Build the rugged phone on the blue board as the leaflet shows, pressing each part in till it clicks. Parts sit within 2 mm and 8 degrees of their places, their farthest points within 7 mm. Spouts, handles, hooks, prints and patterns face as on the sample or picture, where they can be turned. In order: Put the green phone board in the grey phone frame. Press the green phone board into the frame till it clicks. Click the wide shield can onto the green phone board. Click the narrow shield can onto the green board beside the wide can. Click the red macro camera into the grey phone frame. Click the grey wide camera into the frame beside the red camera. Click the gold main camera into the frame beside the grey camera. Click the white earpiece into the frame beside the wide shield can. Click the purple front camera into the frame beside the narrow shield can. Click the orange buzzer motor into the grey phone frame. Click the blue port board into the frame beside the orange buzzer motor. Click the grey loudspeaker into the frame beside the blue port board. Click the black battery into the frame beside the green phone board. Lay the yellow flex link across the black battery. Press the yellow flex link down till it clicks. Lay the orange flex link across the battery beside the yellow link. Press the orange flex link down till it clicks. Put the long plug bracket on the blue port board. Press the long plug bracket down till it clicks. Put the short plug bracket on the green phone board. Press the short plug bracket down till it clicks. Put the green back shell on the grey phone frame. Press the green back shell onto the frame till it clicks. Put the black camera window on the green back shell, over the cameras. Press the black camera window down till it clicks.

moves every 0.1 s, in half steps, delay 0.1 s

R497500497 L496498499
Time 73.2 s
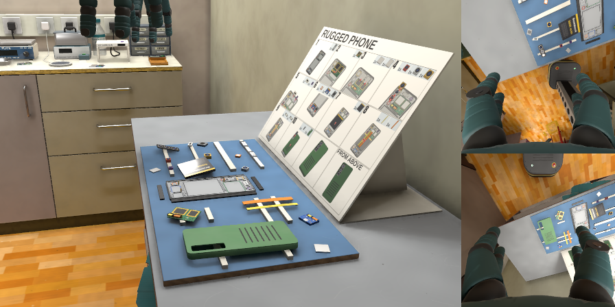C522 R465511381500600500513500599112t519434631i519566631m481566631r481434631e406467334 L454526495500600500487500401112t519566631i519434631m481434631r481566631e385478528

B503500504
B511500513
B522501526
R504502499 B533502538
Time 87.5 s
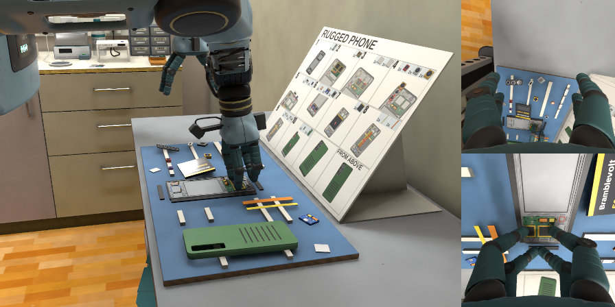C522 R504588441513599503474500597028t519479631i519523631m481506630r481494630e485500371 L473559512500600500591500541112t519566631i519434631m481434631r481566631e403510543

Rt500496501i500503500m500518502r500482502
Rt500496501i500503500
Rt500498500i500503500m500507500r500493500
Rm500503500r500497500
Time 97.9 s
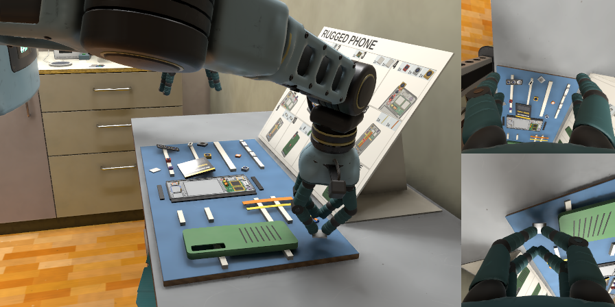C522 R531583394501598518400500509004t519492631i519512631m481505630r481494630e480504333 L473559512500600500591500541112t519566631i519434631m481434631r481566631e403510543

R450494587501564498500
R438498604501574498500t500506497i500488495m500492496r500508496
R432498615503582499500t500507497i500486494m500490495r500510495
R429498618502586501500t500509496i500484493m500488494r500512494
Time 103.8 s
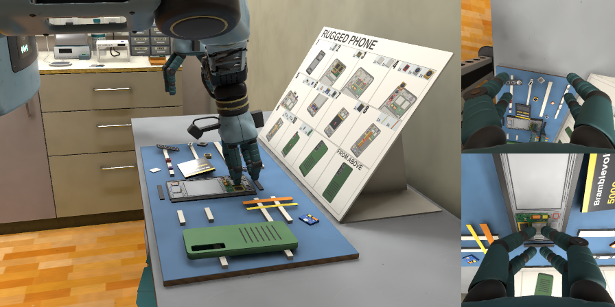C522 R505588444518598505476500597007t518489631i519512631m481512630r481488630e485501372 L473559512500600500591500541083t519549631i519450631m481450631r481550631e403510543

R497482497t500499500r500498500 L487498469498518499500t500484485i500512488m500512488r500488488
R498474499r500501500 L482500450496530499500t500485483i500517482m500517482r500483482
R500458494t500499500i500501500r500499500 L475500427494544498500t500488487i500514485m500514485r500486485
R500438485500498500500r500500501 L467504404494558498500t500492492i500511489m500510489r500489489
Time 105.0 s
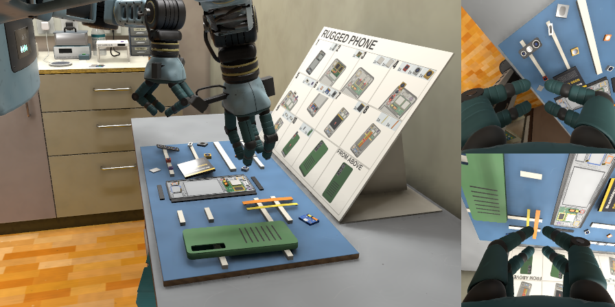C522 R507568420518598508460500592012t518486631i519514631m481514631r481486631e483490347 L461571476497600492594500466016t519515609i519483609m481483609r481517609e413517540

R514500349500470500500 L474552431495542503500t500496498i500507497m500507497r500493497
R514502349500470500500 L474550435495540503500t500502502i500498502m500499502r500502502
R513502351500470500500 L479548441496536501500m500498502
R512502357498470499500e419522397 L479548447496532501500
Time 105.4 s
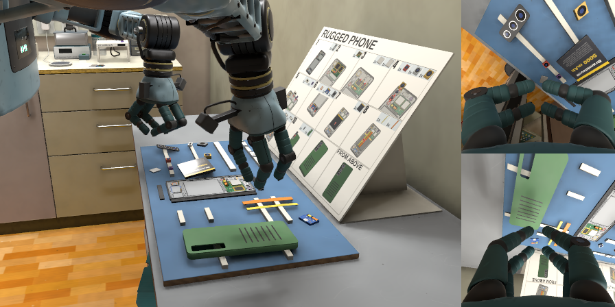C522 R510567394516598512444499583012t518486631i519514631m481514631r481486631e471493320 L456580464493599491582501443011t519514608i519487608m481487608r481513608e420524535

R510502369497474501500e424522415 L483542455497528501500
R510500388498478499500 L486536464497522501500
R507500412497482501500 L489526474497518501500i500500501
R505502437498486499500 L491522481498512499500
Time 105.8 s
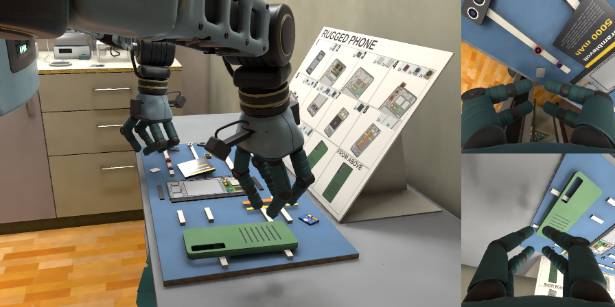C522 R512568375514598514433499575012t518486631i519514631m481514631r481486631e459497308 L454586458491599490574501433014t519515609i519485609m481485609r481515608e424528531

R502500461 L493514487498508499500
hold
L497504497500502500500
hold
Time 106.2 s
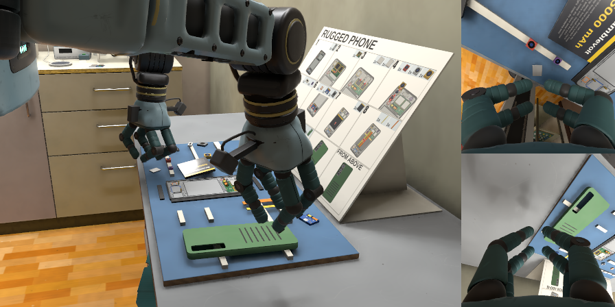C522 R512568370514598514431500572012t518486631i519514631m481514631r481486631e456498305 L454588456490599490572500430014t519515609i519485609m481485609r481515608e425529530

R498500499
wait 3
R497498501
R497498503 L495498503
R496498505
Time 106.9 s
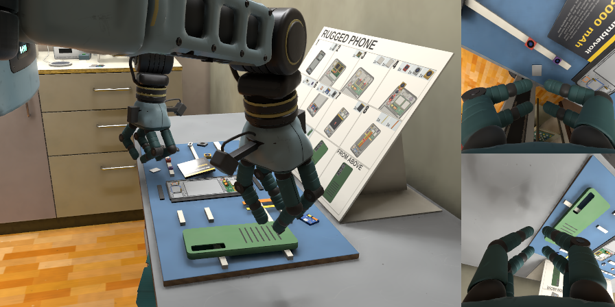C522 R512568370514598513431500572012t518486631i519514631m481514631r481486631e456498305 L454588456490599490571500430014t519515609i519485609m481485609r481515608e425529530

hold
hold
hold
hold
L497510501
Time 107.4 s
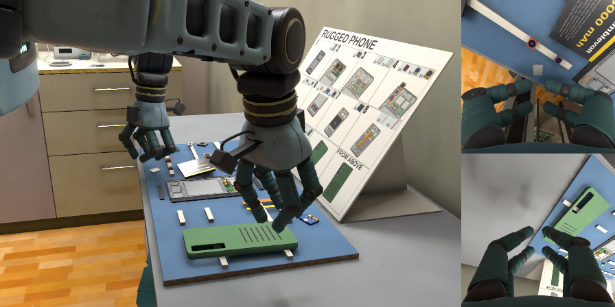C522 R512568371514598513431500572012t518486631i519514631m481514631r481486631e457498305 L453588456490599490571500430014t519515609i519485609m481485609r481515608e425529530

L497522501500502500500
L497530501
L497534501
L497530501
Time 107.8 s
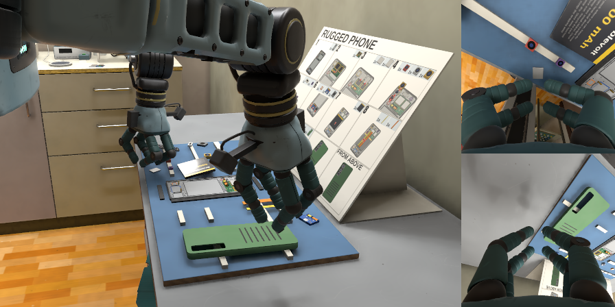C522 R512568371514598513431500572012t518486631i519514631m481514631r481486631e457498305 L453591456490599490571500429014t519515609i519485609m481485609r481515608e425530530

L497524501
L497514501
L497508501
hold
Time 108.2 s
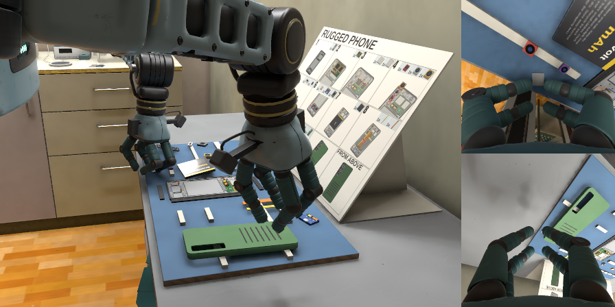C522 R512568371514598513431500572012t518486631i519514631m481514631r481486631e457498305 L453595456490599490571500429014t519515609i519485609m481485609r481515608e424531529

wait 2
Lt500495501i500505500m500505501r500496501
Lt500495500
Lt500495500i500505500m500505500r500495500
Lt500500499i500505500m500505500r500495500
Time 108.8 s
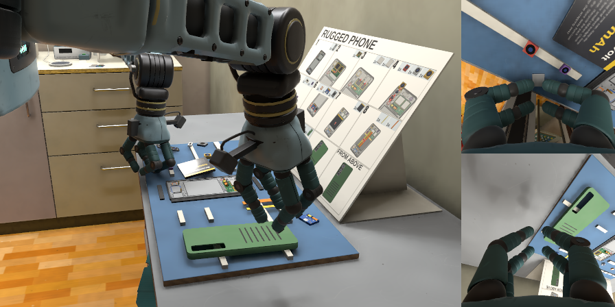C522 R512568371514598513431500572012t518486631i519514631m481514631r481486631e457498305 L453595456490599491571500429007t519511609i519488609m481488609r481513609e424532529

Lt500501500i500501500m500505500r500495500
Lm500505500r500495500
Lt500499499i500501499m500501499r500500499
Lt500497499i500504498m500502498r500498498
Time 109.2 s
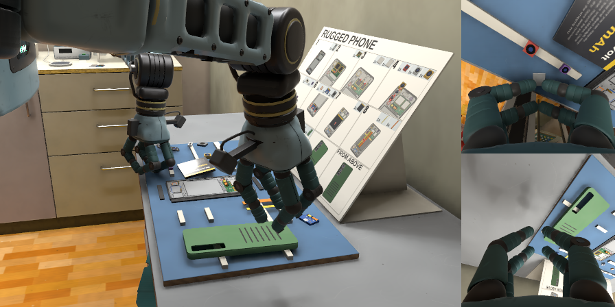C522 R512568371514598513431500572012t518486631i519514631m481514631r481486631e457498306 L453595456490599491571500429006t519512609i519490609m481494609r481508609e424532529

Lt500497498m500502497r500498497
Lr500497498
Li500505497m500502498
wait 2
L498490499
L500478500
L503462497498502499500
L513456493498506499500e518478497
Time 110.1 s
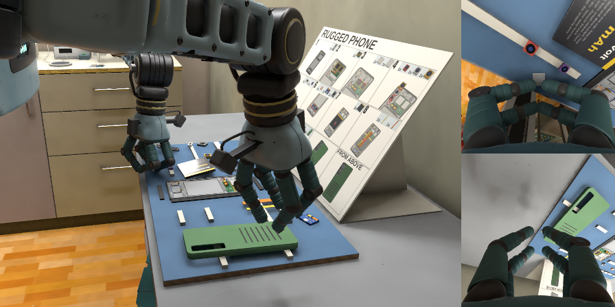C522 R512568371514598513431500572012t518486631i519514631m481514631r481486631e457498305 L453594456490599491571500429006t519512609i519490609m481494608r481507608e424531529

L533464483500514500500
L562476471500524500500
L592488456500534500500
L614494444500542500500
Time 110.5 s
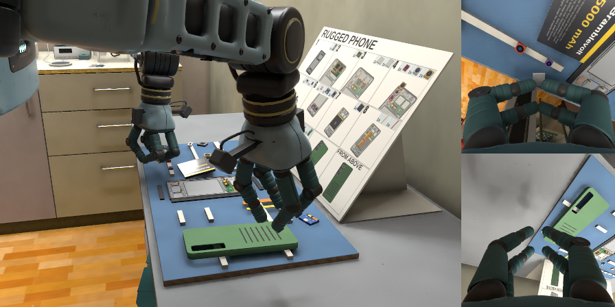C522 R512568371514598513431500572012t518486631i519514631m481514631r481486631e457498306 L458588454489599491566500425006t519512609i519490609m481494608r481507608e429529527

L629498438500546500500
L632500435501548498500
L629504436499548497500
L619510441499546497500
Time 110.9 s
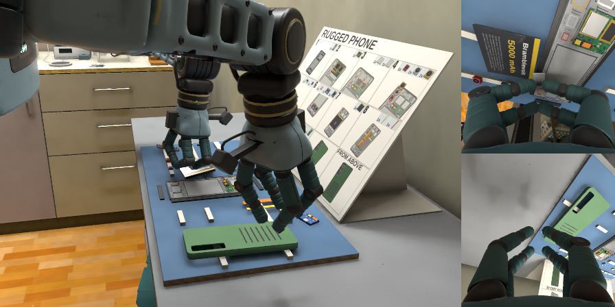C522 R512568371514598513431500572012t518486631i519514631m481514631r481486631e457498305 L479588444486599494544501410006t519512609i519490609m481494608r481507608e446528508

L597512453499536497500
L569512467499526496500
L539508483
hold
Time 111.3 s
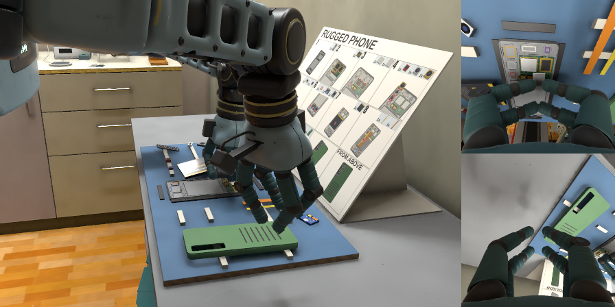C522 R512568370514598513431500572012t518486631i519514631m481514631r481486631e456498305 L493590437485599496527501404006t519512609i519490609m481494608r481507608e451527496

hold
hold
hold
hold
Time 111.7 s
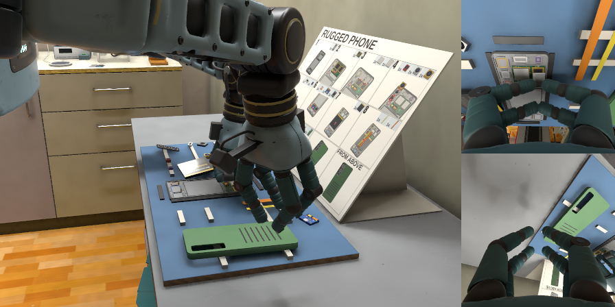C522 R512568371514598513431500572012t518486631i519514631m481514631r481486631e457498305 L496590436486599497524500403006t519512609i519490609m481494608r481507608e452526494

L497504501
L497508501
L497512501
L496512501
L496510501
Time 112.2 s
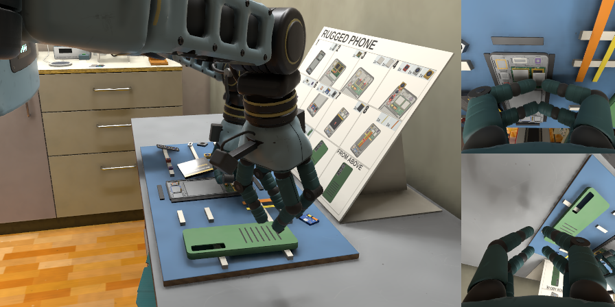C522 R512568371514598513431500572012t518486631i519514631m481514631r481486631e456498305 L496592436487599497524500403006t519512609i519490609m481494608r481507608e452527494

L497508501
L497508501
L497508501
L497508501
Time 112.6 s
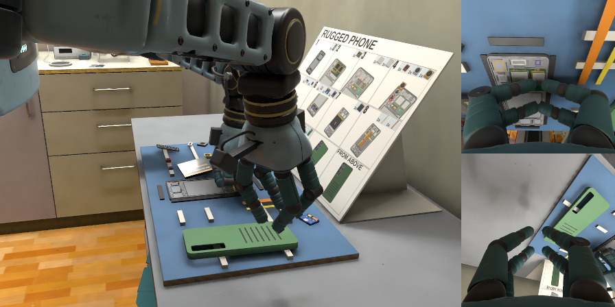C522 R512568371514598513431500572012t518486631i519514631m481514631r481486631e456498305 L496593436487599497525500403006t519511609i519489610m481494608r481507608e452528494

L497508501
L497512501
L497514501
L497514501
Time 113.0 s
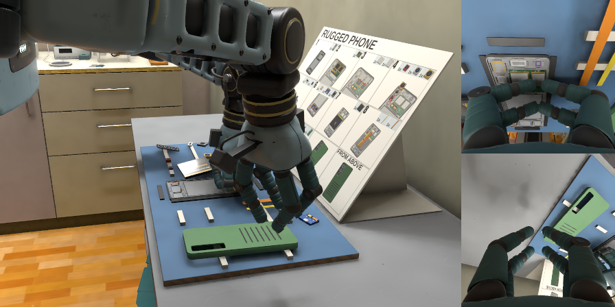C522 R512568371514598513431500572012t518486631i519514631m481514631r481486631e457498305 L496594436487599497525500403006t519511608i519489609m481494608r481507608e452528494

hold
hold
hold
L497504501t500499500i500502500m500501499r500499499
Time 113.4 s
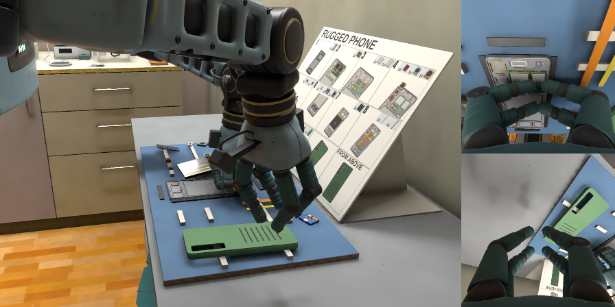C522 R512568371514598513431500572012t518486631i519514631m481514631r481486631e457498306 L496594436488599497525500403006t519511608i519489608m481494608r481507608e452528493

L497496501t500500501i500500501m500499500r500499500
L497494501t500502500i500498500m500498500r500502500
Lt500503500i500497500m500497500r500503500
L497490501t500502500
L496486501i500499500m500495500r500505500
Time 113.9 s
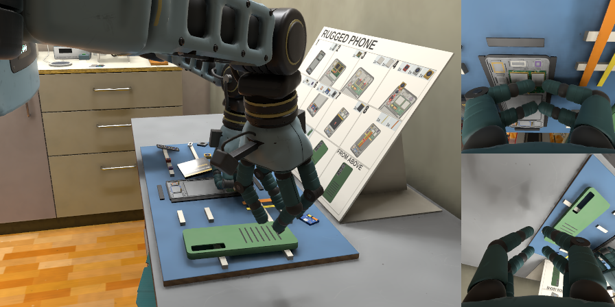C522 R512568370514598513431500572012t518486631i519514631m481514631r481486631e457498306 L496594436487599497525500403009t519513608i519488608m481492608r481508608e452528494

L496478501t500500501i500500501m500495501
L495472503t500499501i500501501m500497501r500502501
L492460506499494502500r500501501
L486454512499484502500
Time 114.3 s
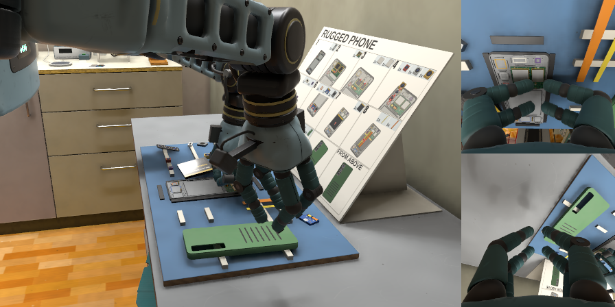C522 R512568370514598513431500572012t518486631i519514631m481514631r481486631e456498305 L496590436487599497525500403010t519513609i519487609m481487609r481513609e452526495

L471462526499462504500
L456474539499442504500
L439488554496420505500
L427494565494406506500
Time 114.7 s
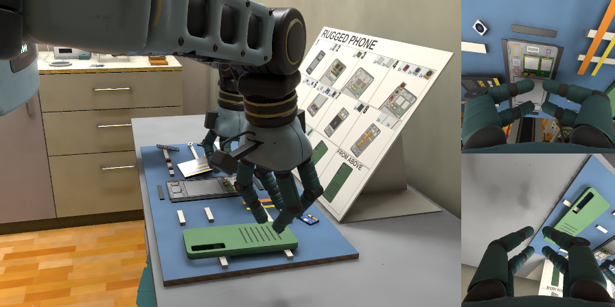C522 R512568370514598514431500572012t518486631i519514631m481514631r481486631e456498305 L491585440487599493544500410009t519513609i519487609m481487609r481513609e449526504

L419498571493394508500
L414500573491390508500
L414500573491388508500
L414500573492390506500
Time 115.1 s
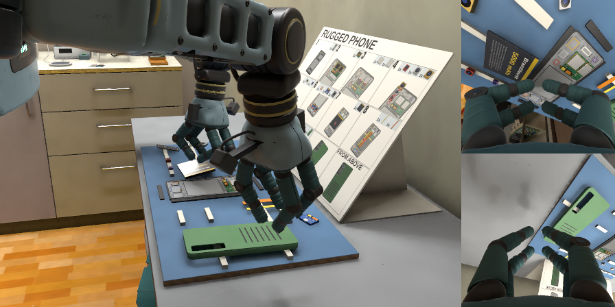C522 R512568371514598514431500572012t518486631i519514631m481514631r481486631e456498305 L481584449490598484581499441009t519513609i519487609m481487609r481513609e439528518

L418500566492398506500
L427500559492410504500
L444500545493430502500
L461500532496450501500
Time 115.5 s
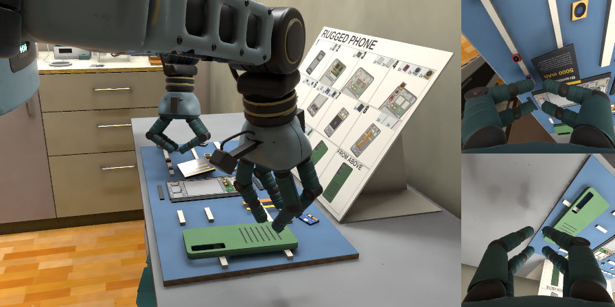C522 R512568371514598514431500572012t518486631i519514631m481514631r481486631e456498305 L469584459499597476600499494009t519513609i519487609m481487609r481513609e422528532

L478500518497472501500
hold
hold
hold
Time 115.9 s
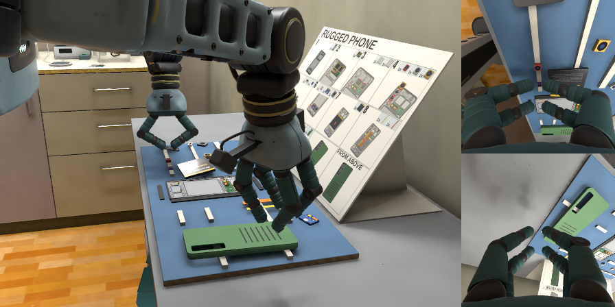C522 R512568371514598513431500572012t518486631i519514631m481514631r481486631e457498306 L464584463504597474599500516009t519513609i519487609m481487609r481513609e414527537

hold
L497510501
L497520501500498500500
L497530501
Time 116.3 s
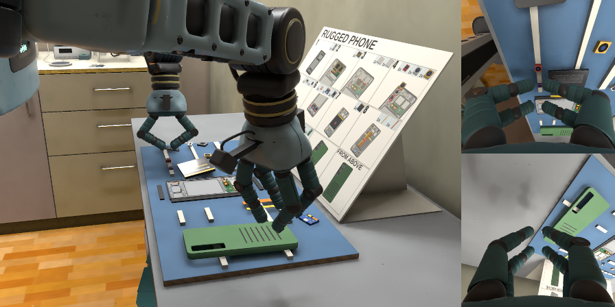C522 R512568371514598513431500572012t518486631i519514631m481514631r481486631e457498306 L464585463504597474599500516009t519513609i519487609m481487609r481513609e414527537

L497534501
L497530501
L497524501
hold
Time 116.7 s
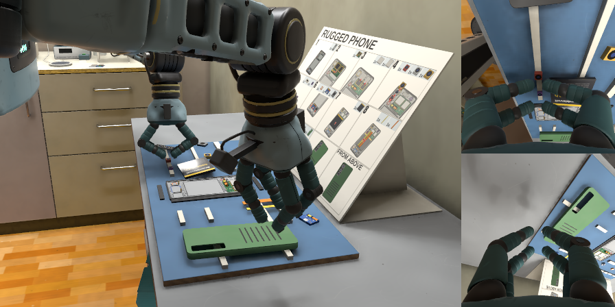C522 R512568371514598513431500572012t518486631i519514631m481514631r481486631e457498306 L464590463504597475599500517009t519513609i519487609m481487609r481513609e413529536

L498508499
hold
hold
L497500501
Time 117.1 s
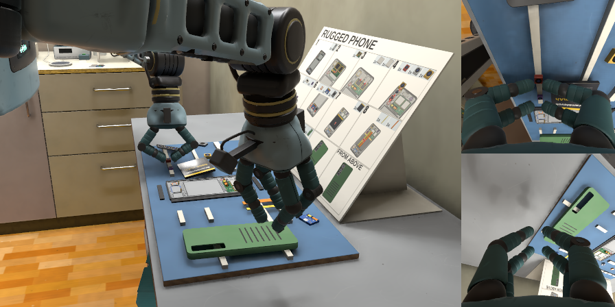C522 R512568371514598513431500572012t518486631i519514631m481514631r481486631e457498306 L464592463504597474599500517009t519513609i519487609m481487609r481513609e413529536

Lt500495500i500505500m500505500r500495500
hold
Lt500495500i500505500m500505500r500495500
Lt500497500i500505500m500505500r500495500
Lt500499499i500501499m500501499r500499499
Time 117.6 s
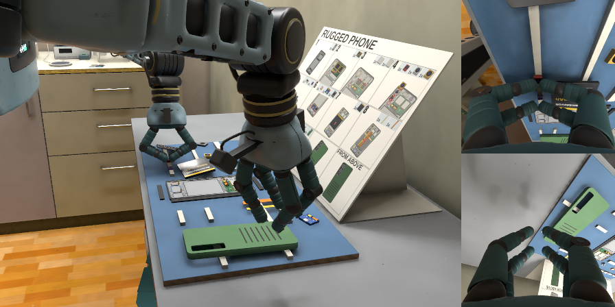C522 R512568371514598513431500572012t518486631i519514631m481514631r481486631e457498306 L464591463504597475599500517001t519508609i519491609m481492609r481508609e413529536

Lt500498497i500504496m500502497r500498497
hold
Lt500497498i500505497m500503498r500497498
Li500504498
hold
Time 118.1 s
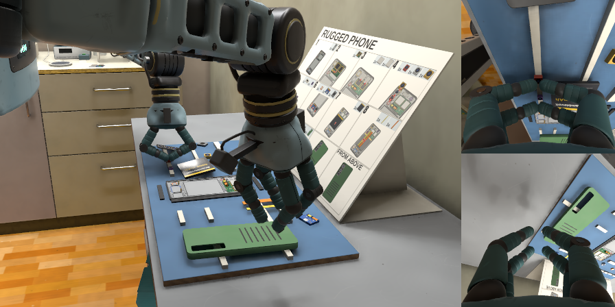C522 R512568371514598513431500572012t518486631i519514631m481514631r481486631e457498306 L464592463504597475599500517001t519509609i519491609m481494608r481506608e413529536

hold
L498490499
L498482499
L506470495
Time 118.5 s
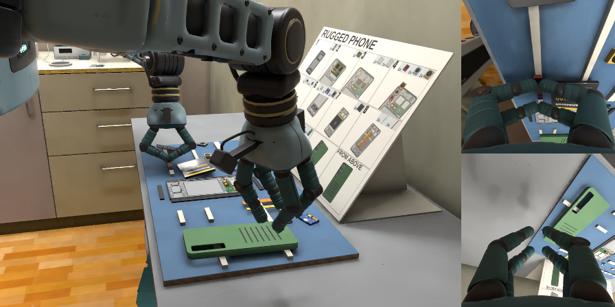C522 R512568371514598513431500572012t518486631i519514631m481514631r481486631e457498306 L464591463504597475599500517001t519508609i519491609m481494608r481506608e413529536

L514466488500498500500
L533472475
L554484462500496500500
L573492450500494500500
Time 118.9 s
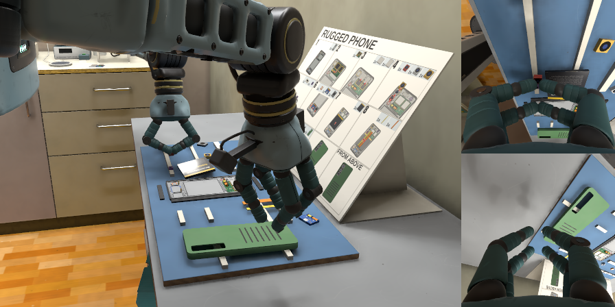C522 R512568371514598513431500572012t518486631i519514631m481514631r481486631e457498306 L469586460504597475598500518001t519508609i519491610m481494608r481506608e418529534

L583496442500494500500
L589498438501494498500t500497499i500505497
L591500438501494498500
L586506439499492497500
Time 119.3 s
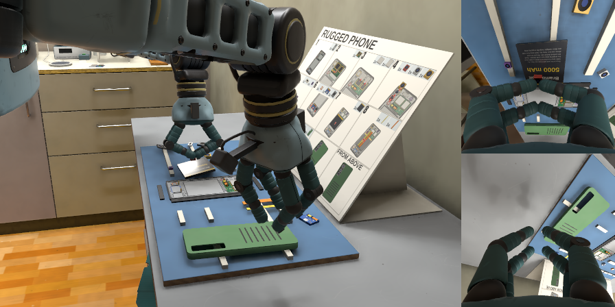C522 R512568371514598513431500572012t518486631i519514631m481514631r481486631e457498306 L481586452504597475598501521001t519508609i519491610m481494608r481506608e428531527

L580510446
L562514457499494497500
L543512470
L524508483
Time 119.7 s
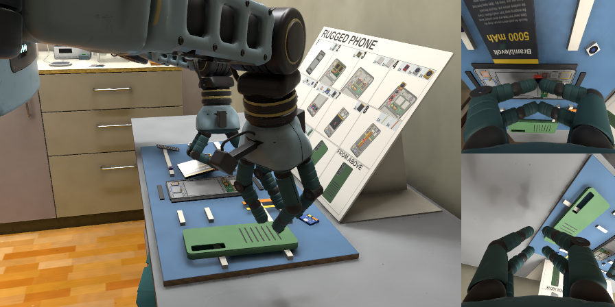C522 R512568371514598513431500572012t518486631i519514631m481514631r481486631e456498305 L493588444505597475597501524001t519508610i519491610m481494608r481506608e438533516

hold
hold
hold
hold
L497504503
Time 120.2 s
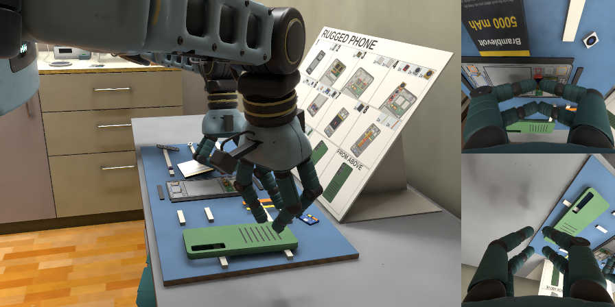C522 R512568371514598513431500572012t518486631i519514631m481514631r481486631e456498305 L495589442506597475597500525001t519508610i519491610m481494608r481506608e440534513

L499508504
L499514504
L499514502
L497514501
